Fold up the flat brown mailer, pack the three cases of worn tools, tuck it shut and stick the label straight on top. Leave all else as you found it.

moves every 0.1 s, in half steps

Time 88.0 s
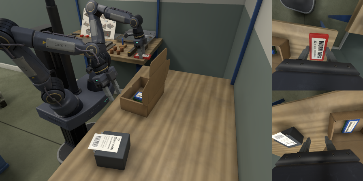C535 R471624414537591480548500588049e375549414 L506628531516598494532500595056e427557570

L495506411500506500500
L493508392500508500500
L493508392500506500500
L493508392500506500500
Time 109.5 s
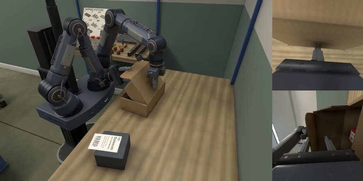C535 R490616453584471455526596486050e422558467 L519632442500600499548500588000e468557500

R500542497523502544500 L493500504
R499536499526500550500 L490500504
R499534499529500553500 L490504504
R499528499530500554500 L491506503
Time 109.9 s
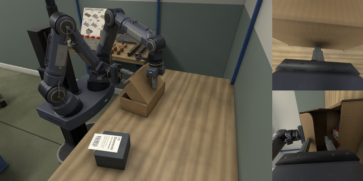C535 R490624452587510452491599505050e413550452 L518632443501600499548501588000e467556501

R497520500530500554500 L490506504
R493512501529500550500 L490506504
R487506504527500546500
R484504507525500543500 L491508505
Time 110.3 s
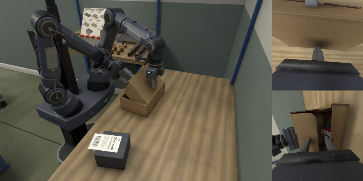C535 R489627453576551459455586524050e403546436 L518632443501600499548501588000e467556501

R483510508522500540500 L490508504
R483516508518500530500 L487506507
R483522508512500521500 L483506508
R484528507510500516500 L480504511
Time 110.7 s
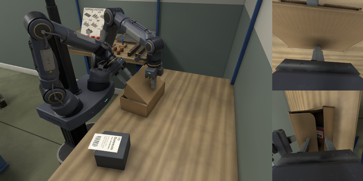C535 R485630455562572467437570534049e400546430 L517633444501600499548500588000e466555502

R487534507505502511500 L479506510
R489536505 L480506508
R490534504 L483508508
R491526503 L487506507
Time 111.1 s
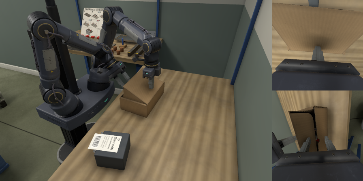C535 R482637457558575469434566536049e403547432 L514634445501600499548500588000e465554504

hold
hold
L496502501
R500500497500500500500
hold
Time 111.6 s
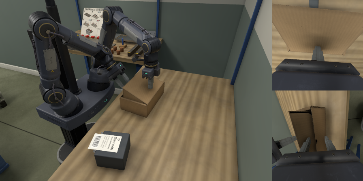C535 R481639457558575469434566536049e403547432 L513634446501600499548500588000e465554504

hold
hold
R490496504 L496506501
R477490511 L494508503
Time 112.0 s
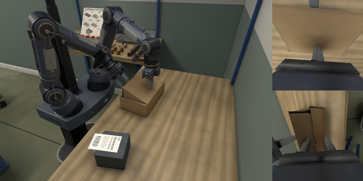C535 R480638458558575469434566536050e403547432 L513634446500600499548501588000e465554504

R469484516 L493512504500502500500
R464484518 L490516504500502497500
R463484519 L491518503499500496500
R467486518 L494516503497500497500
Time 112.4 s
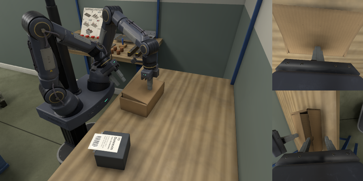C535 R473635462558575469434566536050e398546431 L512637446503600498548500588000e464553505

R477490514 L494514503497500497500
R484492507 L494512503
L496512501500500497500
L496512501
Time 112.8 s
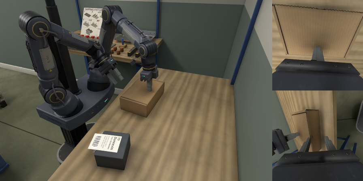C535 R470634463558575469434566536050e396546431 L512639446505600497548500588000e464553506

L496508501
hold
hold
R491490453501496504497 L496480501
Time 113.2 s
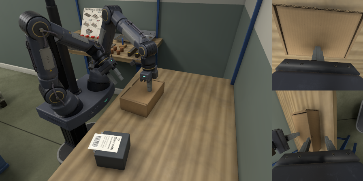C535 R470634462558576469433565535050e396546431 L512639446505600497548500588000e464553505

R485480406504492507494 L497456506501500501510
R479476386504490507500 L504446513500500500507
R479476389503490509492 L515452530500500503513
R481476391503492509500 L527468554
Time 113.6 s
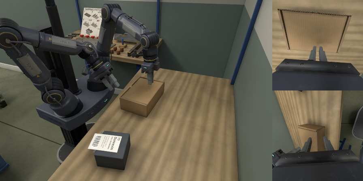C535 R466629437555580476427560533042e377548415 L514628451503600497548501588005e463552510

R482478392501492507497 L536486569501500501511
R481478388501490507500 L538492577503500503500
R481476391503490506497 L538494574501500504511
R477478389500490500500e438528490 L540494576503500503500
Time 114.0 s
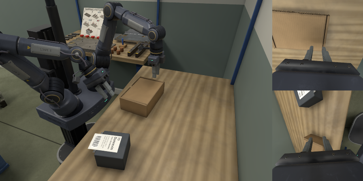C535 R463624413553583482422556529036e359554411 L523627467501600499548501588031e465551518

R472484391496490493500 L535494571503500503500
R462488392493490481500 L522494546
R455492396492490472500
R448500406487492460500
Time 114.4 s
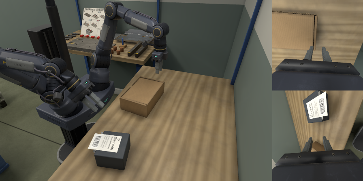C535 R454622389567572483431569521036e341563409 L527626475500600499548501588031e466551522

R442504417485492450497
R438506430484492446500
R440508441484494446500e391668491
R446508449485496450500e411682497
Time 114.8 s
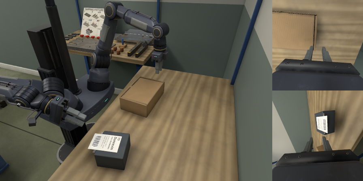C535 R442624374591537481464593509033e316594407 L527626475500600500548500588031e466551521

R451506455488496456500e439688503
R461504465491496464500e467662506
R481502483
hold
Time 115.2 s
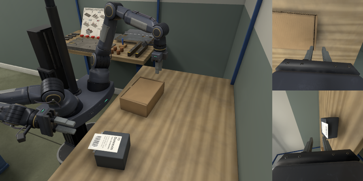C535 R435625368597517482483599504033e307625408 L527626475500600500548500588031e466551521

hold
hold
hold
hold
L501500501
